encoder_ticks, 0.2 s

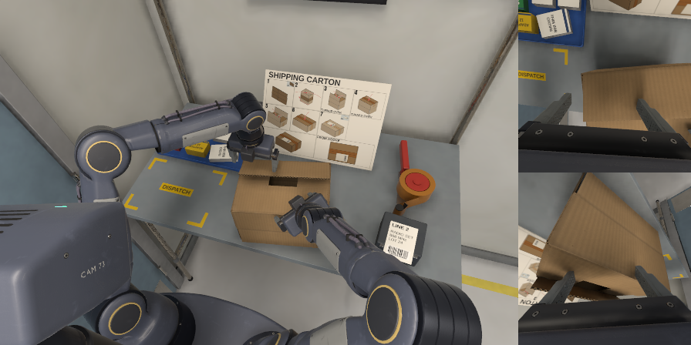R joints 18 10 29 130 -19 8 148, 433 -105 1060, 53 41 -74, -75 64 -18, 101. L joints -17 41 19 75 -38 77 45, 526 37 1100, 12 8 -99, 2 -100 -8, 109. Torso joints 570. Base. Camera -8 -233 1832, 55 27 -79, 31 -94 -10
2247,2166,2378,3530,1829,2141,3736,101,1852,2518,2265,2903,1616,2925,2558,109,570,0,0,2048

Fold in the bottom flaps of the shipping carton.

2237,2169,2363,3528,1824,2139,3749,100,1864,2551,2269,2891,1646,2960,2533,109,570,0,0,2048
